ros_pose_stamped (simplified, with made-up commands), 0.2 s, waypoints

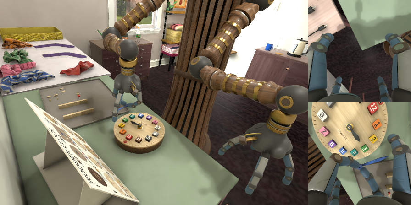R 605 -147 104, -1 -1 -100, 15 -99 1, 9, tips 0 -14 163, 115 0 177, 0 15 163, -116 0 177. L 629 438 107, 0 0 -100, 0 -100 0, 195, tips 0 110 179, 110 0 179, 0 -110 179, -110 0 179. Base. Camera 1187 285 603, -76 -37 -54, -50 86 10
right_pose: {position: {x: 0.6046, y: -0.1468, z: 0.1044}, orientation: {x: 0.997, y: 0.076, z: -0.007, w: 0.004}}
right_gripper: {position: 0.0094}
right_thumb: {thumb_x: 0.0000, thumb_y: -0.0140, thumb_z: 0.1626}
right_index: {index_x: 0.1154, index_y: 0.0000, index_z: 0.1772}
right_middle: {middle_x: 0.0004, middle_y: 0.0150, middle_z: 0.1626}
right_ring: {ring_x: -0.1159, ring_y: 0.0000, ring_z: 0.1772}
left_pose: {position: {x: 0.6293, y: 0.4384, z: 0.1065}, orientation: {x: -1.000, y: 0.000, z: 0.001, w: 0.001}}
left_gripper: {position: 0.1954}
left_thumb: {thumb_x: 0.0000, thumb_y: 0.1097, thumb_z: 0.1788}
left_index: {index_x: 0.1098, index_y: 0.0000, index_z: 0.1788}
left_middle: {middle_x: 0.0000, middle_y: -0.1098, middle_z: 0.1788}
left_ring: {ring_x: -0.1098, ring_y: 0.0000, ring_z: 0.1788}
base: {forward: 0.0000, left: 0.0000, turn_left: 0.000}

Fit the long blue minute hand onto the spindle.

right_pose: {position: {x: 0.6274, y: -0.0866, z: 0.0935}, orientation: {x: 0.989, y: 0.146, z: -0.001, w: 0.002}}
right_gripper: {position: 0.0000}
right_thumb: {thumb_x: 0.0000, thumb_y: -0.0066, thumb_z: 0.1577}
right_index: {index_x: 0.1151, index_y: 0.0000, index_z: 0.1774}
right_middle: {middle_x: 0.0004, middle_y: 0.0036, middle_z: 0.1545}
right_ring: {ring_x: -0.1155, ring_y: 0.0000, ring_z: 0.1774}
left_pose: {position: {x: 0.6293, y: 0.4385, z: 0.1063}, orientation: {x: -1.000, y: 0.000, z: 0.001, w: 0.001}}
base: {forward: 0.0000, left: 0.0002, turn_left: 0.000}
